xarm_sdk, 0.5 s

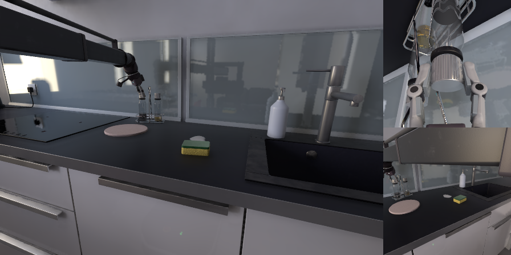R 1136 222 1074, 30 -20 -93, 56 83 0, 32. Camera 212 -385 1174, 92 31 -26, 32 -95 2
arm.set_servo_cartesian([1135.9, 221.9, 1074.4, 179.8, 21.0, 146.0])
arm.set_gripper_position(384)

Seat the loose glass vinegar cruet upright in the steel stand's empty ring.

arm.set_servo_cartesian([1135.3, 221.1, 1074.2, 179.8, 21.1, 146.0])
arm.set_gripper_position(846)
